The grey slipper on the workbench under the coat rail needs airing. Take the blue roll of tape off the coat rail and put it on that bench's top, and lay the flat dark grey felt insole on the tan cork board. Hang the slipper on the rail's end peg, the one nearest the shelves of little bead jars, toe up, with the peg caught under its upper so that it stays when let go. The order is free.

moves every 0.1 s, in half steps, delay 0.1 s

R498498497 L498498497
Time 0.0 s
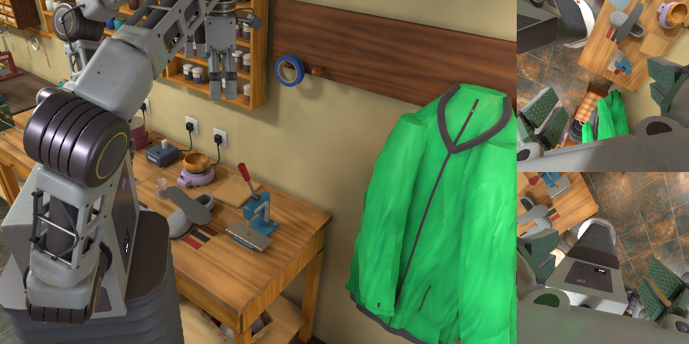C535 R480593451500600500510500401112e437578369 L459598523499600500490500600112e375589547

L499504496502498499500e506504508
L500516493503494498500e507512522
L503538491505486497500e511520534
L507560488509480496500e512526543
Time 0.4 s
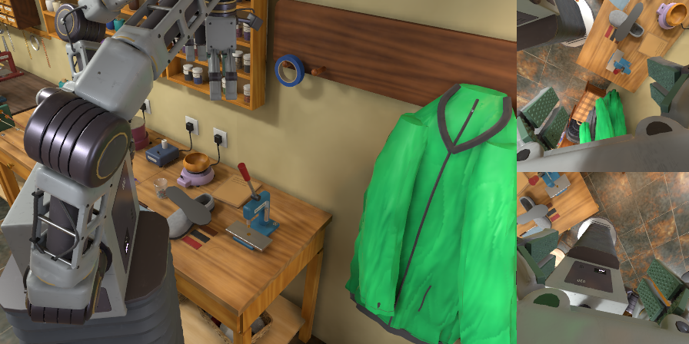C535 R481593451500600500510500401112e437578370 L460603522501600502485498599112e376591551

L511578485513474494500e512528543
L514592481513468491500
L514600478513466491500
L513600477514466493500e507506510
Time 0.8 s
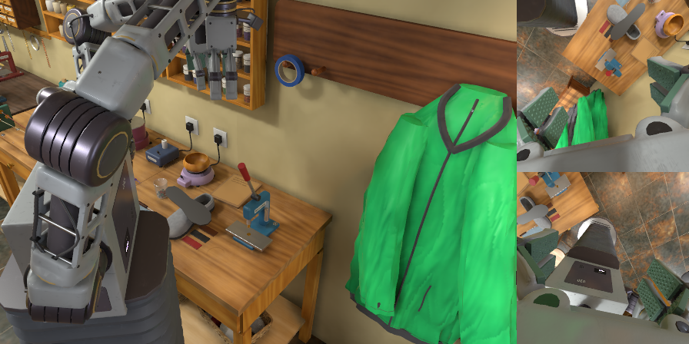C535 R481593451500600500510500401112e437578369 L463623519504599513463490592112e376595556

L511602478516466492500e527510522
L514604481515466490500e536508521
L516602482515466490500e542500512
L515600483513466491500e553496507
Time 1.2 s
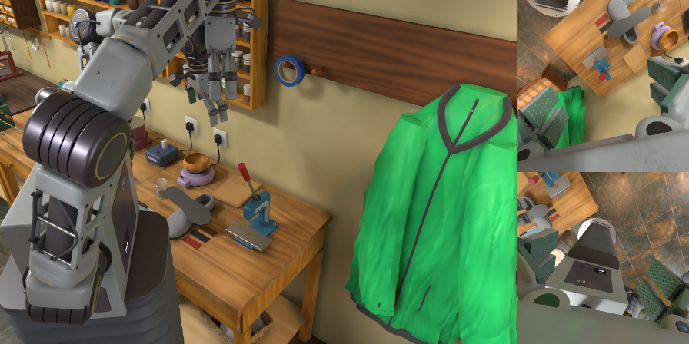C535 R480593451500600500510500401112e437578369 L466643515506597524442483580112e380596559

L514602481513464491500e568496507
L514602478513464491500e572486492
L514602478515466490500e569466463
L513602479515466490500e569454438
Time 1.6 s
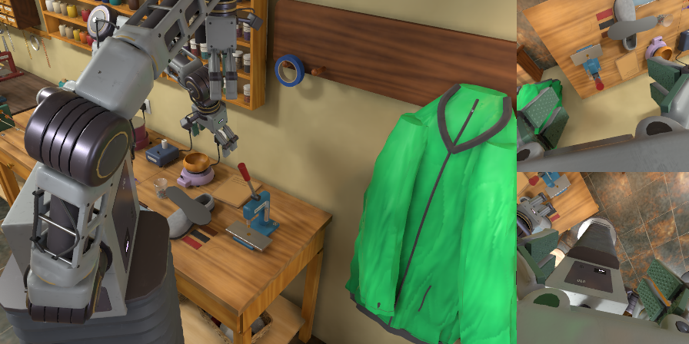C535 R481593451500600500510500401112e437578369 L470666512504593536423480560112e393594559

R495496493 L511590480513470491500e575462439
L509576482510474493500e584490467
L510566486508476494500e594516496
L509564489508478494500e599532510
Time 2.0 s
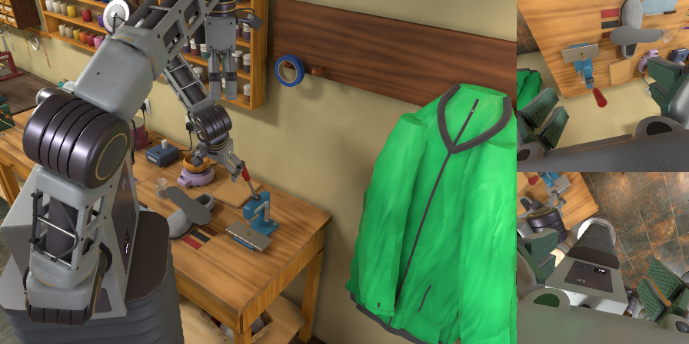C535 R480593450500600500510500401112e437578369 L473687508499588547409479537112e415588548

L508562490508480494500e597540511
L508560490508480494500e594546511
L507558488508480494500e592554510
L504560488509478492500e589562510
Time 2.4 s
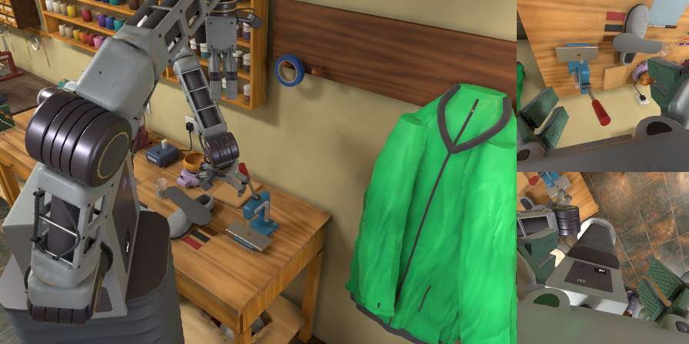C535 R481593451500600500510500401112e437578370 L475699506495586551405480523112e430595549

L503564491509476492500e584570510
L501566497509474492500e576574511
L492566510509472489500e558576521
L484560523509468484500e535578534
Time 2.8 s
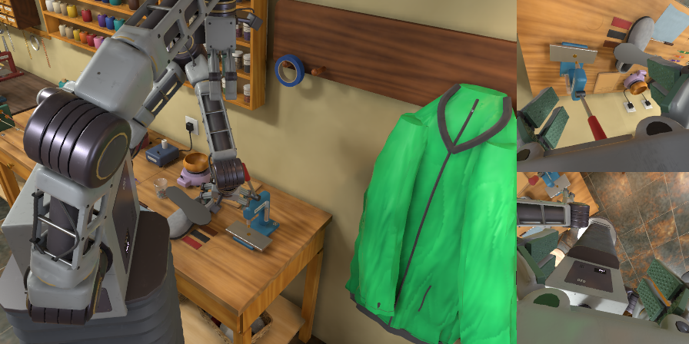C535 R481593451500600500510500401112e437577369 L475715506489582557401487500112e451613552

L474552537508466483500e509562542
L468544546505466482500e488538540
L467540547504468481500e479522536
L465538548506468481500e478520535
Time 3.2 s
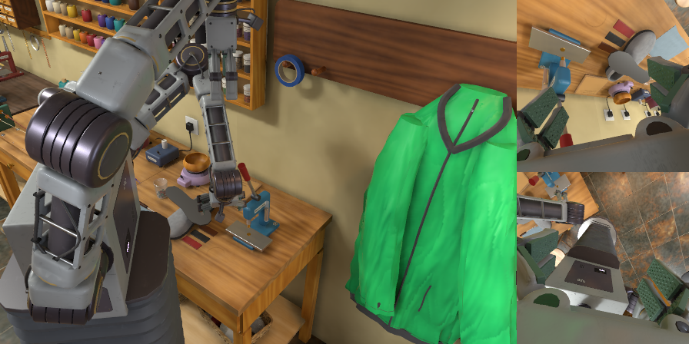C535 R481593451500600500510500401112e437578369 L471725514486581557403498478112e451622559

L465538548506466481500e476522533
L467540547505466482500
L469540547505466482500
L468538549506468481500e473510524
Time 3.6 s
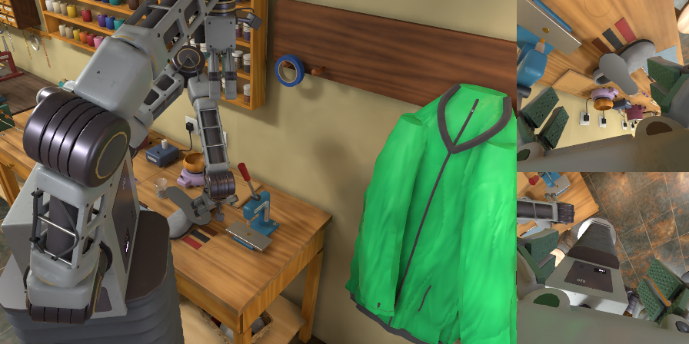C535 R480593451500600500510500401112e437577369 L463735526482581556414514451112e444628568

L468538549506468481500e471510525
L468536546505468482500
L471532539503472483500
L476526533505476487500
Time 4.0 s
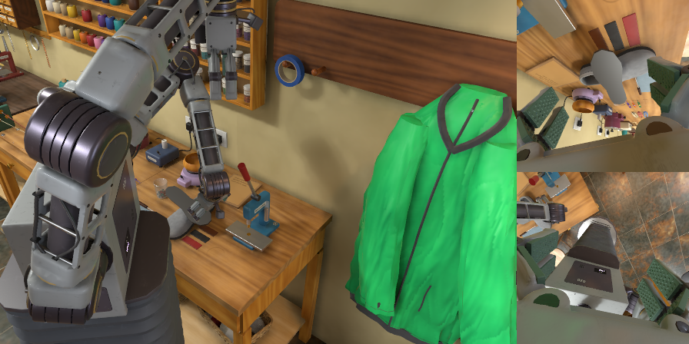C535 R480593451500600500510500401112e437577369 L457743536480582554428526435112e438630573

L483516521503484491500
L489508512501490494500
hold
hold
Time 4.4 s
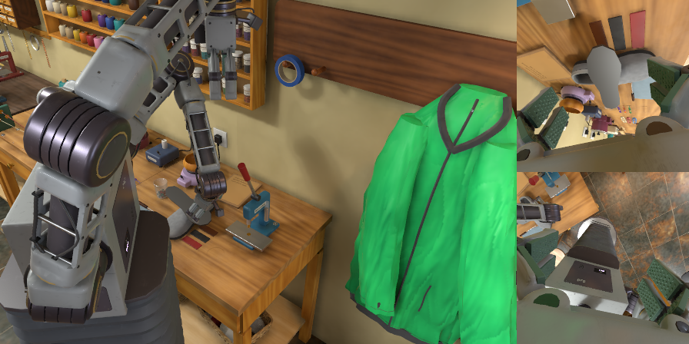C535 R480593451500600500510500401112e437577369 L454747541479582553438531428112e433633577

hold
hold
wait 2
L496496498
L497494495
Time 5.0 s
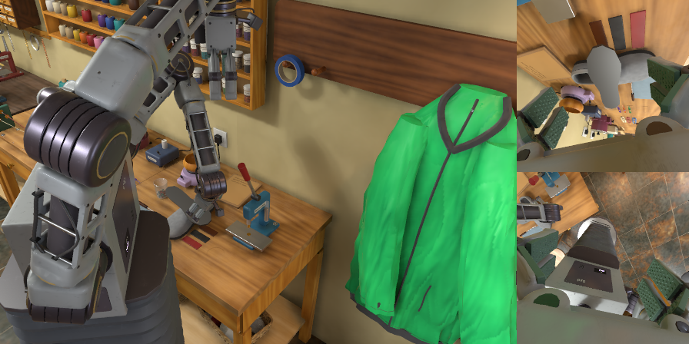C535 R480593451500600500510500401112e437577369 L454747541479582553437531428112e433633577

L498494497502500499500
hold
hold
L495506503
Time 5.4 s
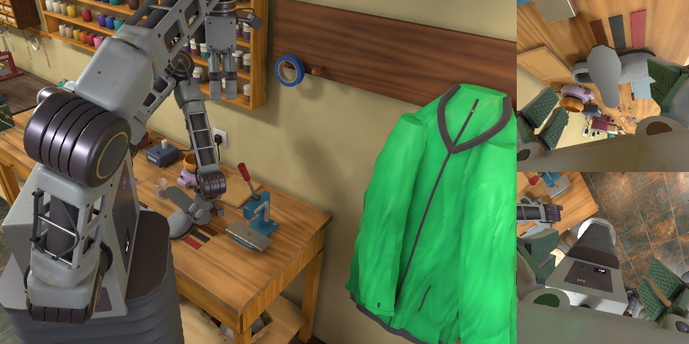C535 R480593451500600500510500401112e437577369 L454746540479582554438532429112e433633577

L491518511
L486536522503502498500
L483550531505502497500
L480560538
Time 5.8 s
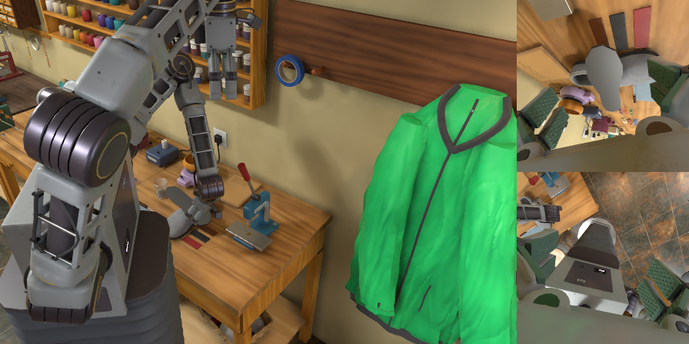C535 R480593451500600500510500401112e437577369 L452754545481581556437533430112e435636578

L479562541502502496500
L480556535502502496500
L485546527
L490532521502500499500
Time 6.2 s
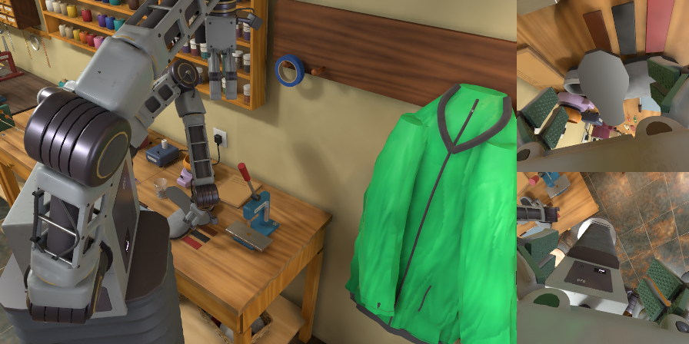C535 R480593451500600500510500401112e437577369 L448767553482580557437536431112e436642579

L493520514
L494512509
L496506505
hold
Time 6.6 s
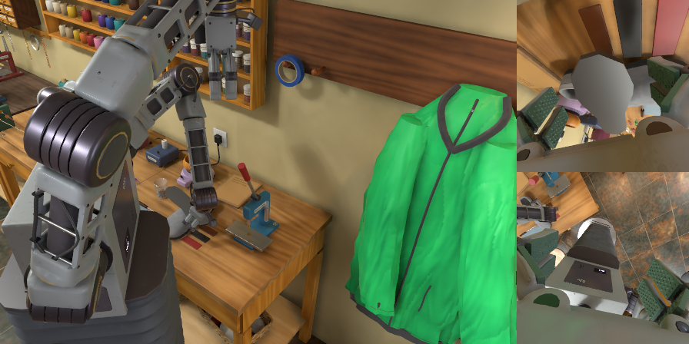C535 R481593451500600500510500401112e437577369 L448771556482580557437536431112e436644579

hold
hold
L498498497500500500460
L498498497500500500460
L499496498500500500460
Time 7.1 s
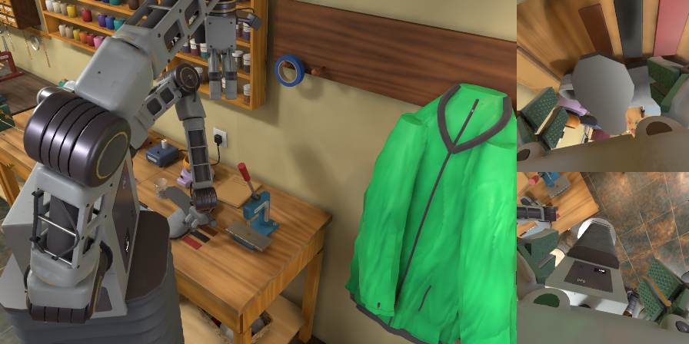C535 R480593451500600500510500401112e437577369 L448771556482580557437536431110e436644579

L499496498500500500465
hold
hold
L497492499
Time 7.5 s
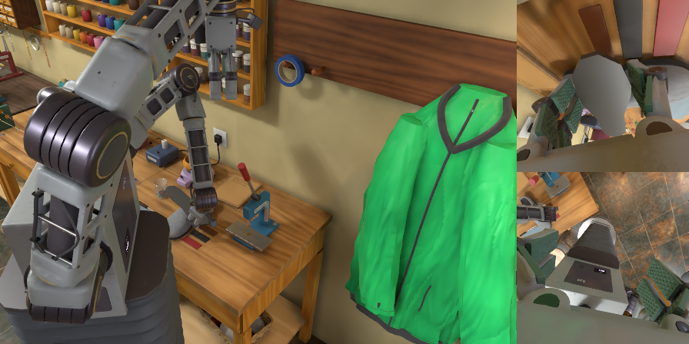C535 R480593451500600500510500401112e437577369 L448771556482580557437536431070e436644579

L497484499
L499470498499502498500
L500458500499504498500
L506454505497508499493
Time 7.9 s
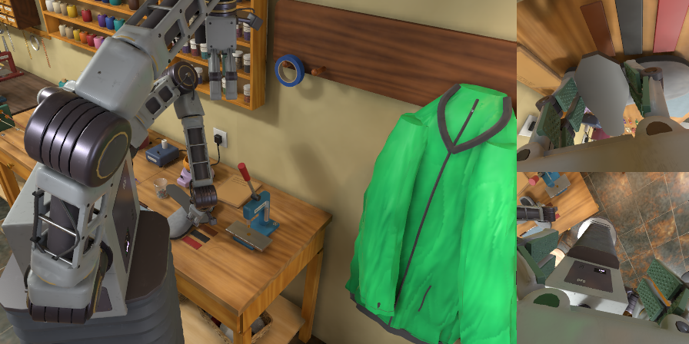C535 R481593451500600500510500401112e437577369 L448767556483581557437536431067e431640580

L512460514496514501500
L519472521493522500500
L526486528488528501500
L529494531487532502500
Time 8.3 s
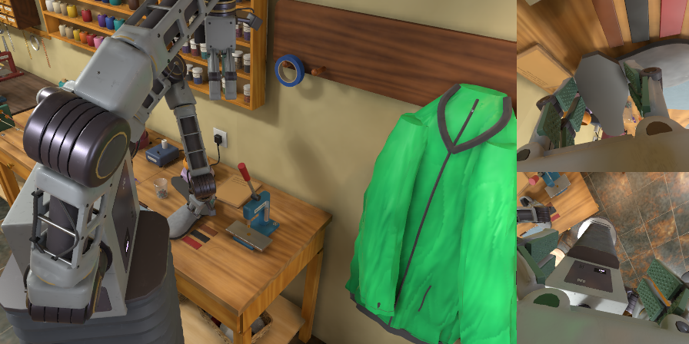C535 R480593451500600500510500401112e437577369 L451761560491584554428532438066e423631581

L530498533486534500500
L533502538487534502500
L537506543488532503500e498470487
L539512553488530508500e510480486
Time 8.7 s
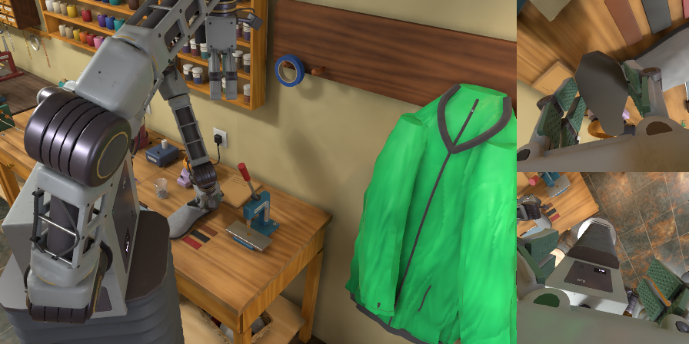C535 R480593451500600500510500401112e437577369 L458761567501589546416526452066e419625579

L544520564489528512500e520492491
L548524574490526514500e533504492
L551526579491524516500e543514492
L550528577494524516500e545526496
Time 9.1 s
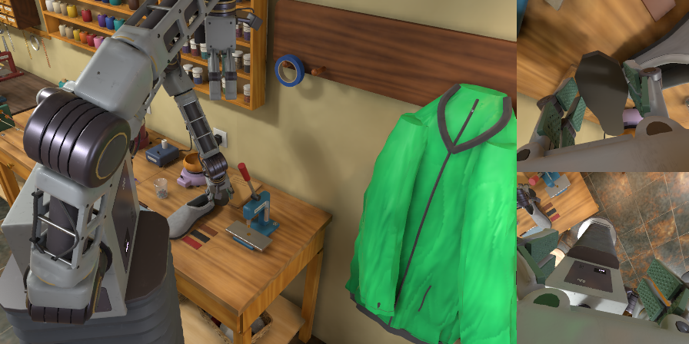C535 R480593451500600500510500401112e437578369 L469767583501593537405513471066e426624577

L546528571493522514500
L535528558495518511500
L524530542498512508500
L513528523499508506500
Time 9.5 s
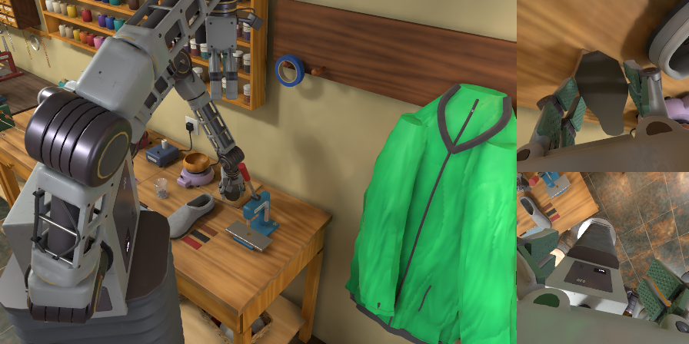C535 R481593451500600500510500401112e437577369 L478774596497594533401502484066e431630577

L506524508
L497520499
L498512497
L498504497
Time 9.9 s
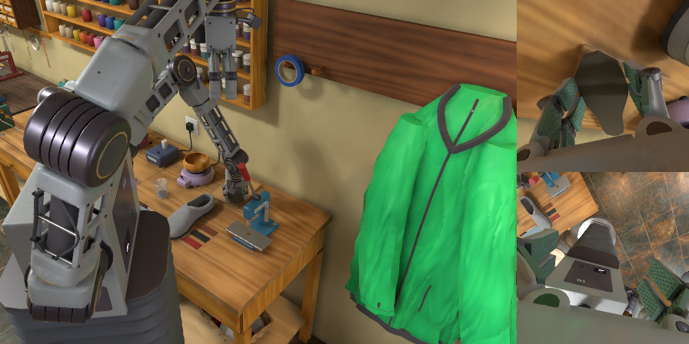C535 R480593451500600500510500401112e436577369 L480780600496595532401500487066e434636578

hold
hold
L498496497
hold
L498496497500500500540
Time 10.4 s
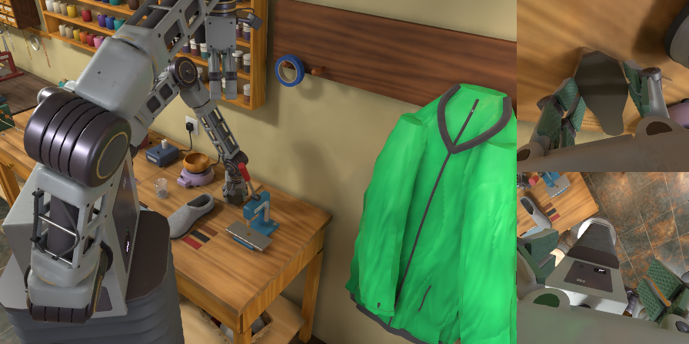C535 R480593451500600500510500401112e437577369 L480781600496595532401500487066e434637578

hold
hold
hold
hold
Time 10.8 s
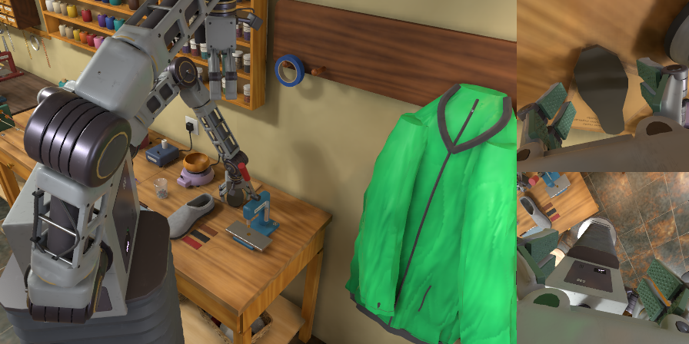C535 R480593451500600500510500401112e437577369 L480781600496595532401500487103e434637578

hold
L499492498
L498486497
L497474495
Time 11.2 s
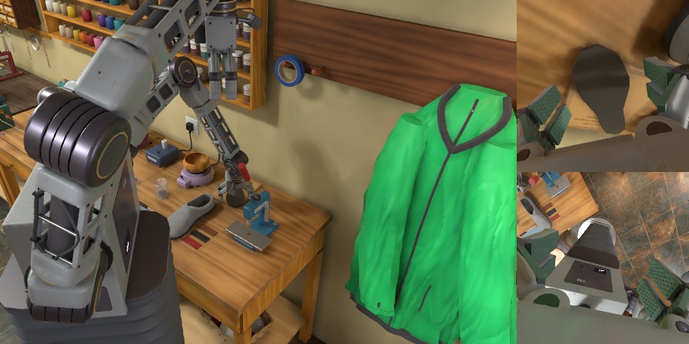C535 R481593451500600500510500401112e437578369 L480780600496595532401500487106e434636578

L495460493
L490450490500504500500
L483448485498510501500e477460494
L470452481495516503500e469458494
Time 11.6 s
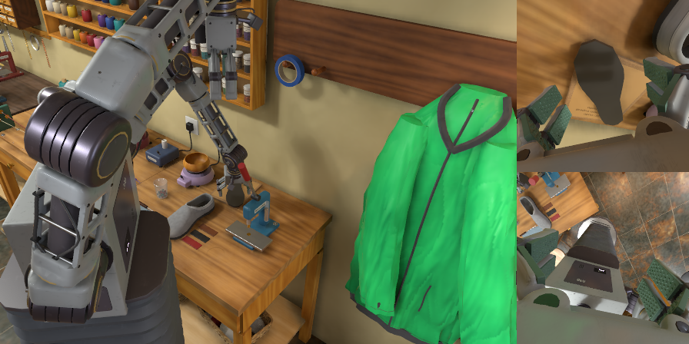C535 R480593451500600500510500401112e437578369 L478771598497595531400500491106e429629577

L458460478491522504500e463460496
L449466474489528505500
L441470475489532505500
L438474472489532505500
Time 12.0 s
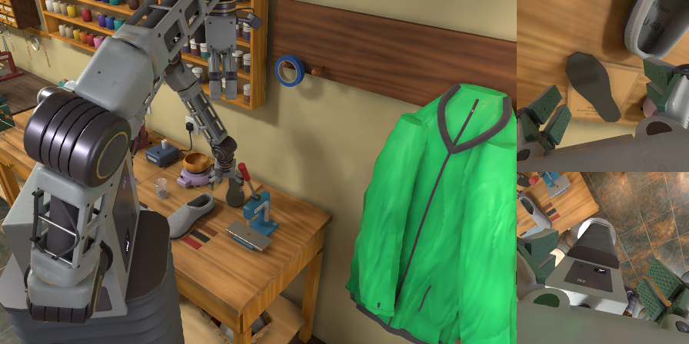C535 R480593451500600500510500401112e437577369 L468764593500597524401497511106e420619576

L438476470488532503500
L436480466488532503500
L432486464487532506500
L430490461487534506500e477476487
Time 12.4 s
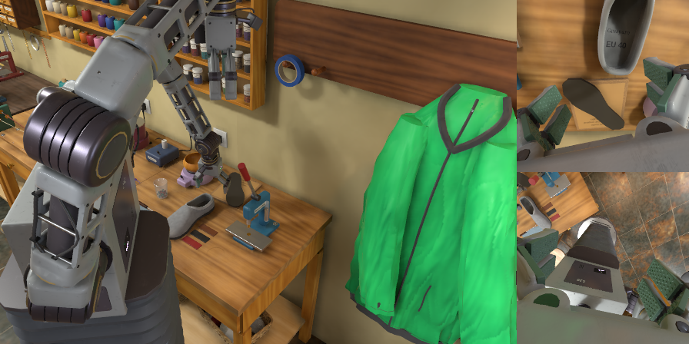C535 R480593451500600500510500401112e437577369 L456761587502599516405497532106e413612574

L430496458488534503500
L430500458489532502500
L437502461489528502500
L449500467492522503500
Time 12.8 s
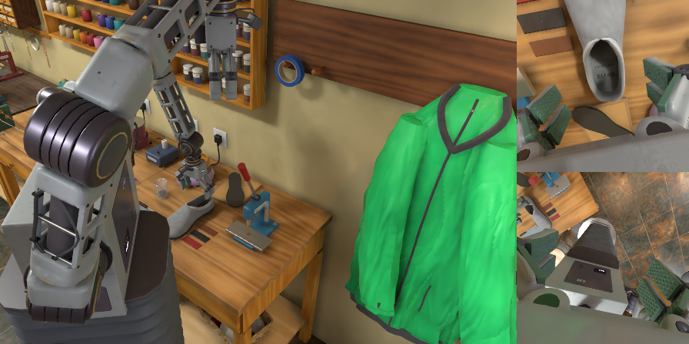C535 R480593451500600500510500401112e437578369 L440760578503600506418499557106e407607570

L464500476494514502500
L479500483497508502500
L490498492498504501500
hold
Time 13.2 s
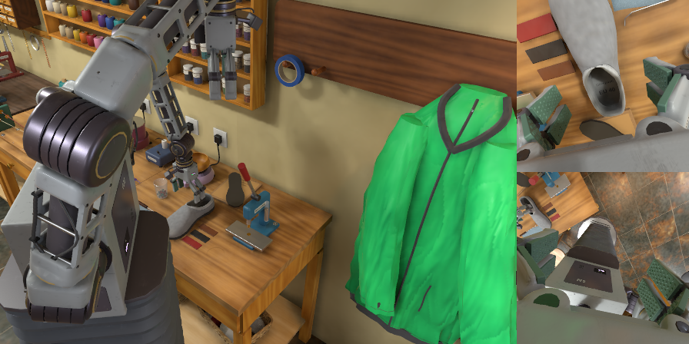C535 R480593451500600500510500401112e437578369 L435761575502600503422500563106e406606570

hold
hold
L503508501500500500506
L508520504
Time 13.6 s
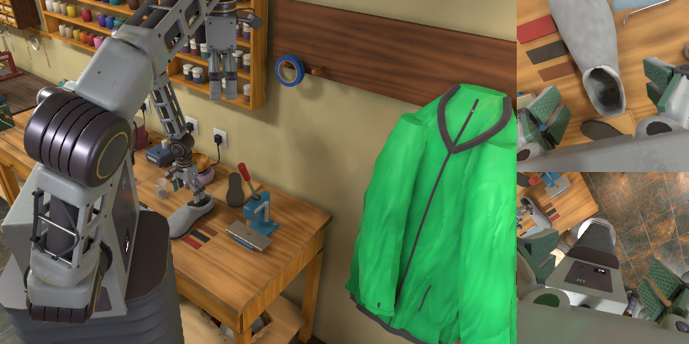C535 R480593451500600500510500401112e437578369 L435761575502600503422500563106e405606570

L513534508
L513544508
L511552509
L510554508
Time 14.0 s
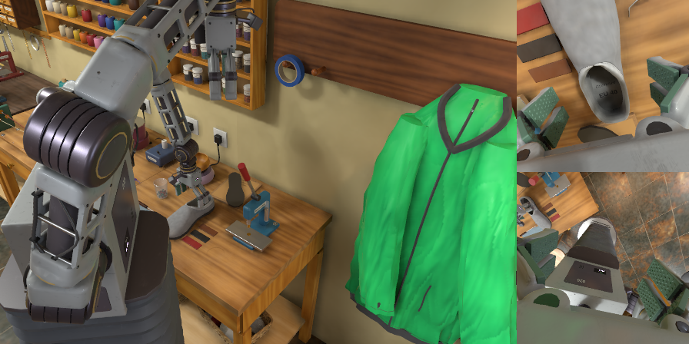C535 R481593451500600500510500401112e437578369 L438771578502600502422500563112e408617577

L505552504
L500548500
L499542498
L499534498
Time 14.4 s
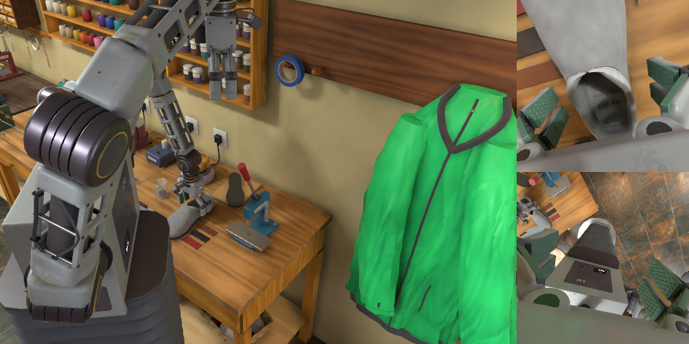C535 R480593451500600500510500401112e437578369 L440781579502600502422500563112e406627583

L499524498
L498514497
hold
L499498498
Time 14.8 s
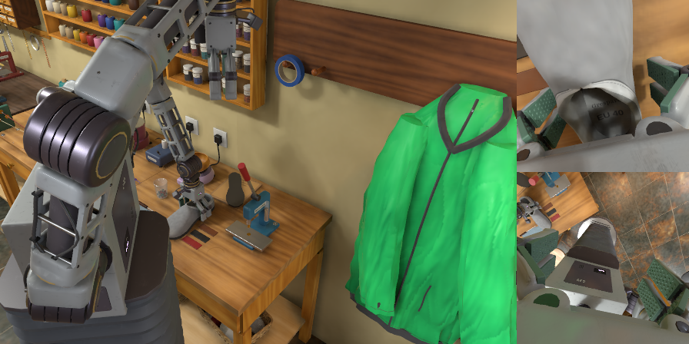C535 R481593451500600500510500401112e437578369 L439787579502600502422500563112e404634586

hold
hold
L498496497500500500460
L498496497500500500460
L499498498500500500460
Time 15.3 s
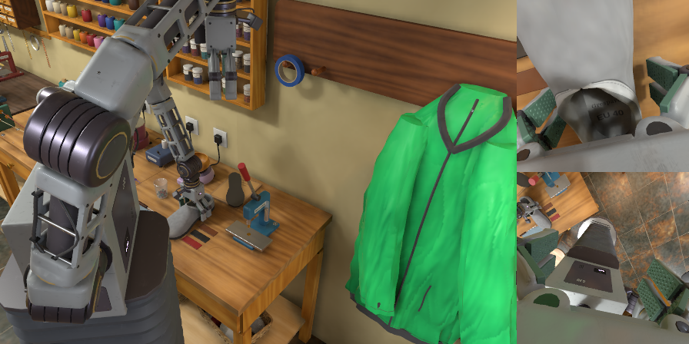C535 R480593451500600500510500401112e437578369 L440787579502600502422500563106e404634586

L499498498500500500460
L498496497502500499463
hold
L496494498
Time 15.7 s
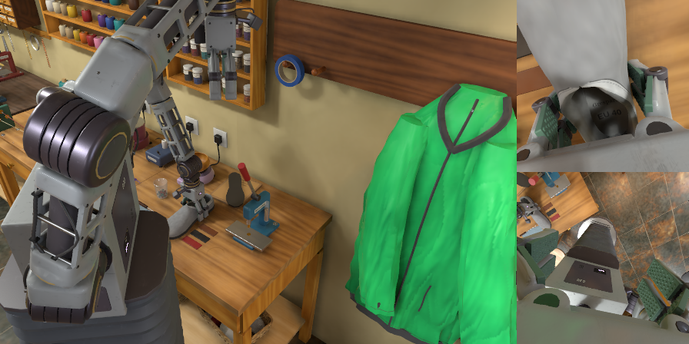C535 R480593451500600500510500401112e437578369 L440786578502600503422500563068e404634586

L497486499e513486494
L499470498e520468486
L499450496e519448478
L500438493500498500500e517440472
